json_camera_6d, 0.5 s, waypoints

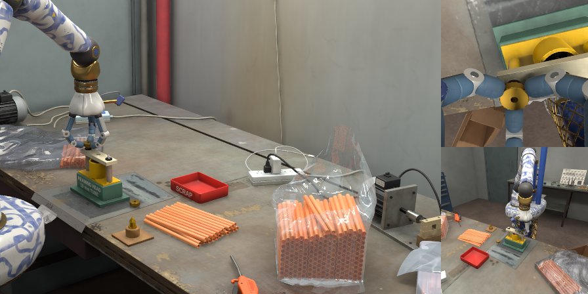R -344 -2 1854, -2 95 31, -5 31 -95, 22, tips 0 -19 133, 16 10 134, -17 9 133. Base. Camera 718, 2 -95 -32
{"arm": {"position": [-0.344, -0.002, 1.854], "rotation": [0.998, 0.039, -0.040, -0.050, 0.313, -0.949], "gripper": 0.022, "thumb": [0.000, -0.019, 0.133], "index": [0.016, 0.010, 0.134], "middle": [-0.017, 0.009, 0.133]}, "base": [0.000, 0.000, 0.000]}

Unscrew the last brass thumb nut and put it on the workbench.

{"arm": {"position": [-0.344, -0.002, 1.855], "rotation": [0.679, -0.213, 0.702, 0.733, 0.228, -0.640], "gripper": 0.005, "thumb": [0.000, -0.013, 0.129], "index": [0.007, 0.003, 0.126], "middle": [-0.007, 0.005, 0.126]}, "base": [0.000, 0.000, 0.000]}
